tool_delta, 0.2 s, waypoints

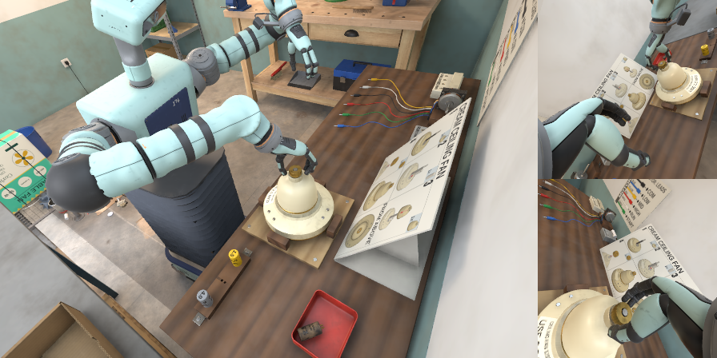R 6 464 459, 0 100 0, 100 0 4, 40, tips 13 13 105, 20 66 105, 6 66 105. L 48 352 740, 0 100 0, -57 0 83, 56, tips 13 -5 105, 18 -73 105, 3 -74 105. Base. Camera 646, -9 72 68, 99 13 0

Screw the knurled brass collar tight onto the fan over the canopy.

R509516499500500500499t500500500i501500500m500499500 L500500501500500500501t500500500i500499500m500501500 B501500500
